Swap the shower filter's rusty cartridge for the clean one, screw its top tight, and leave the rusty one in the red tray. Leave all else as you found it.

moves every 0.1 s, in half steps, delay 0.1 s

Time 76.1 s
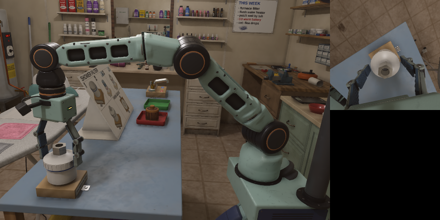C519 R430592411500600500401500513103e517520418

R500498500500398500500
R500498500500396498500
R500498500500396498500
R500502500500396498500
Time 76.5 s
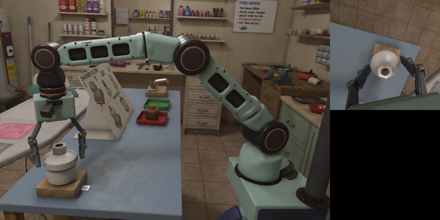C519 R430592411500600500421500438103e517519422

R500500500498396500500
R500500500498396500500
R500500502500396500500
R500502500500396500500
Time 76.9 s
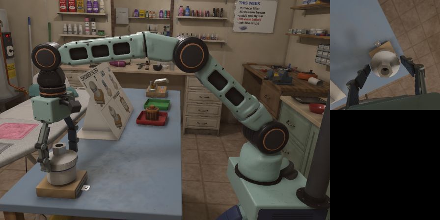C519 R430592411500600500488500401103e516519426

R500500500500394500500
R500500500500396498500
R500500500500398498500
R498500500500398500500
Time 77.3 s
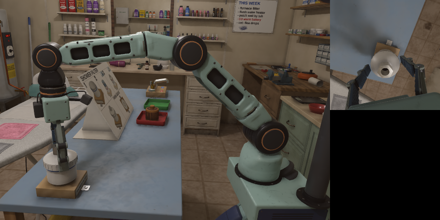C519 R430592411500600500564500423103e515519429

R500498500500396500500
R500500500500396500500
R500500500500396500500
R500500500500396500500
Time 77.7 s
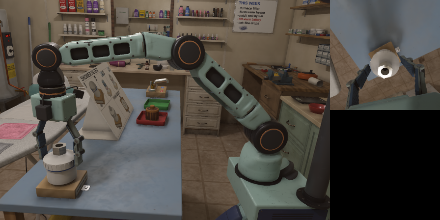C519 R430592411500600500600500491103e515520433

R500500500500396500500
R500500500500396500500
R500500500500396500500
R500500500500396500500
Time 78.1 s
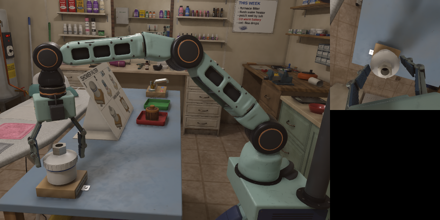C519 R430592411500600500576500565103e514521436

R500500500500396500500
R500500500500396500500
R500500500500396498500
R500500500500420498500
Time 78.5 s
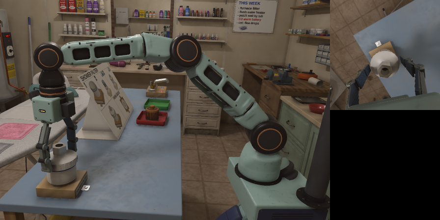C519 R430592411500600500506500600103e513522439

R498502500500462500500
R500500500
hold
R500500500500500500460
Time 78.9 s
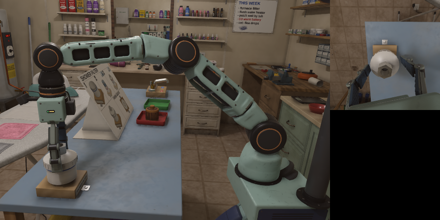C519 R430592411500600500479500598103e512522440

R500500500500500500460
R500500500500502500460
R500500500500502500460
R500500502500500500490
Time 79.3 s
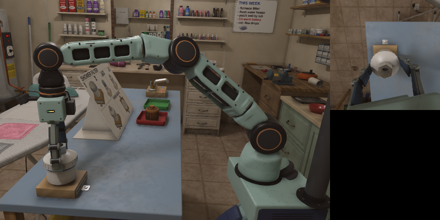C519 R430592411500600500480500598088e512523440

R500500502500500500490
R500500502500524500490
R500500502500566500500
R500502502500596500500
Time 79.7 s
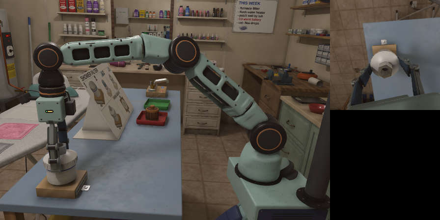C519 R430592411500600500502500600088e513522439

R500502502500606500500
R500502500500608500500
R500502500502606502500
R500502500502606502500
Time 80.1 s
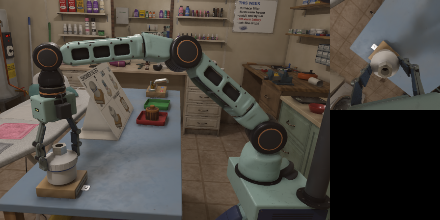C519 R430592411500600500574500568088e514521436

R500502502500606500500
R500502502500604500500
R500502500500606500500
R500502500500606500500
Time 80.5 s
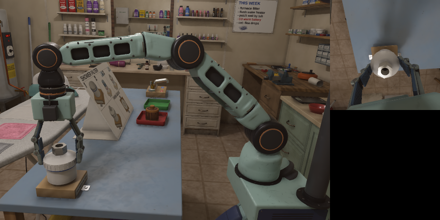C519 R430592411500600500600500492088e515520432

R500502500500604500500
R500502500502606500500
R500502500502606500500
R500502500500606502500
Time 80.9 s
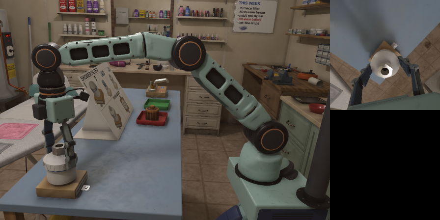C519 R430592411501600500563500423088e515520428

R500502500500604502500
R500502500502604500500
R500502500502604500500
R500502500502604500500
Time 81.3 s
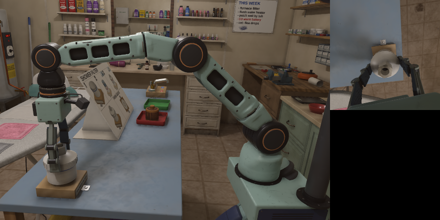C519 R430592411500600499488499401088e516519425

R500502500502606500500
R500502500502606500500
R500502500502606500500
R500502500502604500500
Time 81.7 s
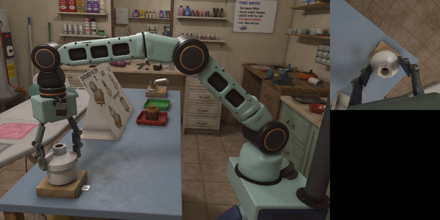C519 R430592411500600499420500440088e517519421

R500502500502604500500
R500502500502606500500
R500502500502606500500
R500502500502606500500
